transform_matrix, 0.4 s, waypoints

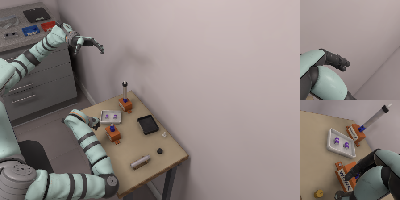R 419 11 921, 0 0 -100, 91 42 0, 12, tips 13 21 104, 14 55 104, 5 36 62. L 470 74 1316, -31 -95 -4, -95 31 -3, 81, tips 13 10 103, 18 -89 104, 3 -89 105. Base. Camera 173 -765 1905, 42 58 -70, 84 -55 5
right matrix: -0.423 0.906 -0.003 0.419 0.906 0.423 -0.003 0.011 -0.002 -0.004 -1.000 0.921; gripper: 0.012; thumb: 0.013 0.021 0.104; index: 0.014 0.055 0.104; middle: 0.005 0.036 0.062
left matrix: -0.040 -0.950 -0.311 0.470 -0.034 0.312 -0.949 0.074 0.999 -0.028 -0.045 1.316; gripper: 0.081; thumb: 0.013 0.010 0.103; index: 0.018 -0.089 0.104; middle: 0.003 -0.089 0.105
base: 0.000 0.000 0.000

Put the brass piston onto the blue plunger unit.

right matrix: -0.423 0.906 -0.002 0.418 0.906 0.423 -0.003 0.014 -0.002 -0.003 -1.000 0.837; gripper: 0.016; thumb: 0.012 0.019 0.105; index: 0.012 0.059 0.105; middle: 0.006 0.036 0.062
left matrix: -0.041 -0.950 -0.311 0.470 -0.035 0.312 -0.949 0.074 0.999 -0.028 -0.046 1.316
